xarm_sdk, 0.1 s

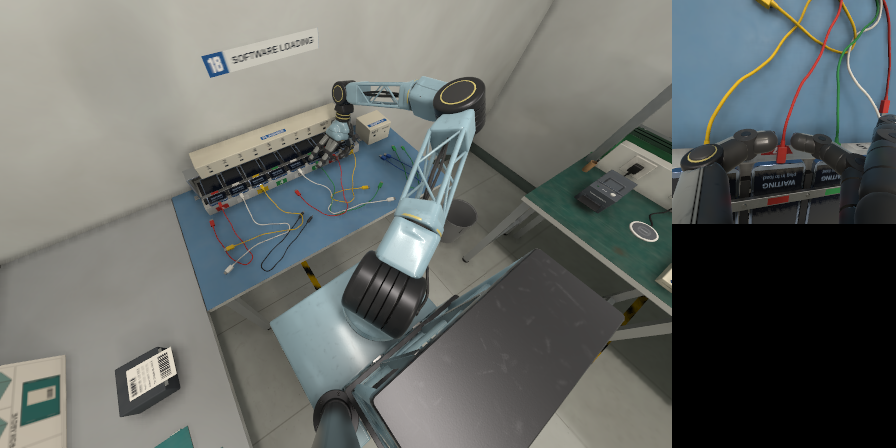R 686 -326 853, -15 24 -96, 1 97 24, 15, tips 0 -20 158, 30 121 160, 0 18 160, -30 124 157. Base. Camera -3 163 1631, 44 -31 -85, -57 -82 0
arm.set_servo_cartesian([685.6, -325.9, 853.0, 165.7, -8.2, -178.4])
arm.set_gripper_position(82)
arm.move_thumb(0.0, -20.0, 157.9)
arm.move_index(30.3, 121.0, 160.3)
arm.move_middle(0.0, 18.0, 160.2)
arm.move_ring(-30.3, 124.2, 157.2)
base.move(0.0, 0.0, 0.0)

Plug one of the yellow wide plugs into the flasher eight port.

arm.set_servo_cartesian([684.0, -326.6, 858.8, 165.7, -8.2, -178.4])
arm.set_gripper_position(80)
arm.move_thumb(0.0, -19.7, 158.1)
arm.move_index(30.3, 124.8, 156.4)
arm.move_middle(0.0, 17.8, 160.3)
arm.move_ring(-30.3, 124.5, 156.8)
